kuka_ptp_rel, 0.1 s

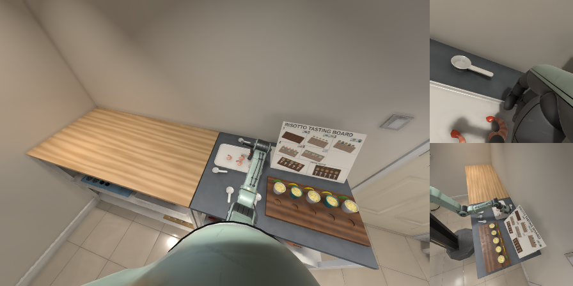R joints 9 26 83 2 -72 13, 756 -63 26, 4 17 -99, 95 -30 -1, 28, tips 22 23 129, 22 89 130, 7 53 90, -13 48 79. Torso joints 687. Base. Camera 107 21 787, 66 18 -73, 26 -96 0

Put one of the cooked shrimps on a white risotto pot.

PTP_REL {A1 -0.06, A2 -0.09, A3 -0.21, A4 -0.03, A5 0.30, A6 0.04}
